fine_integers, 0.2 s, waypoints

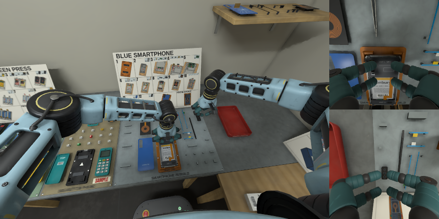R 508 -266 76, 0 0 -100, -1 100 0, 8, tips 18 -12 109, 19 12 109, -19 12 109, -19 -13 109. L 411 -57 28, 0 -1 -100, -1 -100 1, 24, tips 19 19 109, 19 -21 109, -19 -21 109, -19 21 109. Base. Head -8 50. Camera 131 -12 601, 64 -8 -77, -13 -99 0
50783,-26625,7578,-216,31407,-51,804,1838,-1220,10934,1857,1204,10920,-1857,1202,10917,-1857,-1281,10893,41098,-5705,2777,31361,-109,-12,2378,1859,1913,10917,1857,-2085,10920,-1857,-2127,10934,-1857,2118,10920,0,0,0,-1315,8724

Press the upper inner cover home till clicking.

50813,-26594,7573,-216,31407,-54,819,1838,-1234,10943,1857,1227,10936,-1857,1227,10933,-1857,-1305,10909,41110,-5686,2417,31380,19,58,1571,1859,1513,10717,1857,-1385,10620,-1857,-1427,10634,-1857,1418,10620,46,-25,2,-1314,8718
